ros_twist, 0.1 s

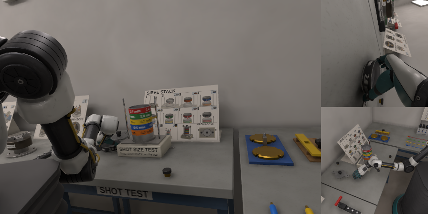R 678 -164 22, 60 -28 -74, 50 86 8, 96, tips 15 -15 122, 21 105 124, 4 102 125, -13 100 121, -27 96 107. Base. Camera -370 -375 367, 98 -6 -17, -8 -99 -11

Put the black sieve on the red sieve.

twist: {linear: {x: 0.000, y: 0.000, z: 0.000}, angular: {x: 0.00, y: 0.00, z: 0.00}}
gripper: {position: 0.086}
thumb: {thumb_x: 0.001, thumb_y: 0.168, thumb_z: 0.020}
index: {index_x: -0.001, index_y: -0.087, index_z: 0.020}
middle: {middle_x: 0.003, middle_y: -0.043, middle_z: 0.004}
ring: {ring_x: 0.000, ring_y: 0.000, ring_z: 0.000}
little: {little_x: 0.000, little_y: 0.000, little_z: 0.000}
cmd_vel: {linear: {x: 0.000, y: 0.000}, angular: {z: 0.00}}
